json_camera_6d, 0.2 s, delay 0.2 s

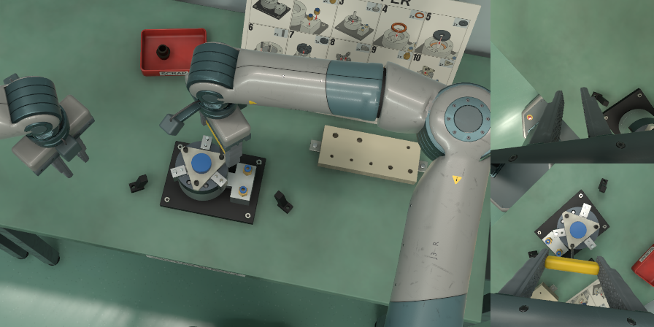R -44 -43 1195, -1 32 95, -50 -82 27, 79. L -309 -1 1231, -1 32 95, 66 -71 25, 29. Base. Camera 1328, 1 -32 -95
{"right": {"position": [-0.044, -0.043, 1.195], "rotation": [-0.866, 0.471, -0.168, -0.500, -0.822, 0.274], "gripper": 0.079}, "left": {"position": [-0.309, -0.001, 1.231], "rotation": [-0.750, -0.630, 0.201, 0.661, -0.709, 0.246], "gripper": 0.029}, "base": [0.000, 0.000, 0.000]}

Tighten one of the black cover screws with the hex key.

{"right": {"position": [-0.044, -0.043, 1.196], "rotation": [-0.858, -0.490, 0.157, 0.514, -0.810, 0.282], "gripper": 0.069}, "left": {"position": [-0.310, -0.001, 1.231], "rotation": [-0.750, -0.630, 0.201, 0.661, -0.709, 0.246], "gripper": 0.029}, "base": [0.000, 0.000, 0.000]}
